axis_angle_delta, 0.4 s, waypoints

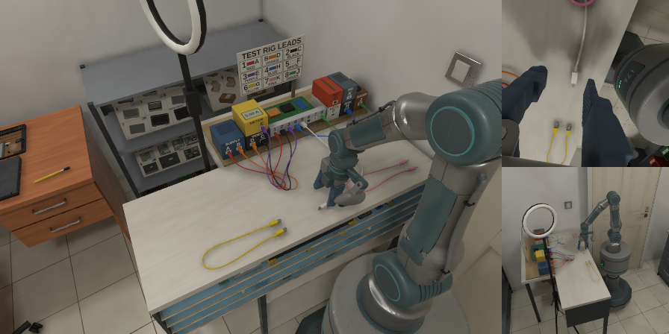R 340 -27 60, 0 5 -100, -100 4 0, 60. Base. Camera -101 427 873, 63 -27 -73, -45 -89 -6

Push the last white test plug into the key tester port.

position: 0.6 -1.2 -2.5; rotation: 0.22 0.09 0.97 6.0; gripper: 2.0
base: 0.0 0.0 0.0
